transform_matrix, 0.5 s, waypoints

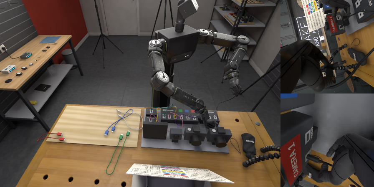R 662 -61 75, 87 49 -7, -4 -8 -100, 8, tips 14 25 91, 15 54 92, 5 36 62, -9 34 55, -18 33 50. L 577 155 208, 81 21 -55, -29 95 -7, 2, tips 14 -27 91, 15 -45 92, 5 -38 52, -9 -36 47, -18 -35 43. Base. Camera 992 -723 925, -68 28 -68, 41 91 -4
right matrix: 0.497 -0.040 0.867 0.662 -0.867 -0.077 0.493 -0.061 0.047 -0.996 -0.073 0.075; gripper: 0.008; thumb: 0.014 0.025 0.091; index: 0.015 0.054 0.092; middle: 0.005 0.036 0.062; ring: -0.009 0.034 0.055; little: -0.018 0.033 0.050
left matrix: -0.512 -0.294 0.807 0.577 -0.217 0.953 0.210 0.155 -0.831 -0.068 -0.552 0.208; gripper: 0.002; thumb: 0.014 -0.027 0.091; index: 0.015 -0.045 0.092; middle: 0.005 -0.038 0.052; ring: -0.009 -0.036 0.047; little: -0.018 -0.035 0.043
base: 0.000 0.000 0.000

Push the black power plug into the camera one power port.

right matrix: 0.531 -0.048 0.846 0.586 -0.828 0.183 0.530 -0.112 -0.180 -0.982 0.058 0.166; middle: 0.005 0.036 0.063; ring: -0.009 0.033 0.055
left matrix: -0.485 -0.335 0.808 0.583 -0.219 0.941 0.259 0.120 -0.847 -0.051 -0.529 0.192; gripper: 0.001; thumb: 0.015 -0.034 0.088; index: 0.017 -0.038 0.088; middle: 0.005 -0.038 0.053; ring: -0.009 -0.035 0.047
base: 0.000 0.000 -0.001
